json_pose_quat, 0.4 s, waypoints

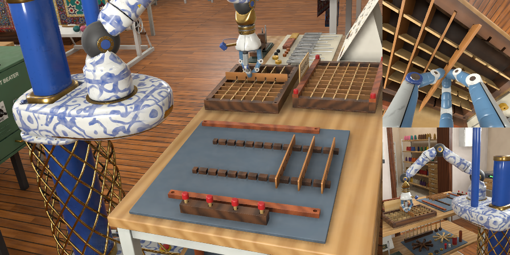R 368 437 64, 2 -1 -100, 0 100 -1, 0, tips 0 -11 146, 6 3 145, -5 3 146. Base. Camera 871 -1140 671, -39 81 -44, 92 38 -12
{"arm": {"position": [0.368, 0.437, 0.064], "rotation": [0.011, -0.002, 1.000, -0.004], "gripper": 0.000, "thumb": [0.000, -0.011, 0.146], "index": [0.006, 0.003, 0.145], "middle": [-0.005, 0.003, 0.146]}, "base": [0.000, 0.000, 0.000]}

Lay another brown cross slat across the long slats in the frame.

{"arm": {"position": [0.368, 0.439, 0.060], "gripper": 0.006, "thumb": [0.000, 0.004, 0.137], "index": [-0.012, -0.007, 0.132], "middle": [0.013, -0.007, 0.132]}}
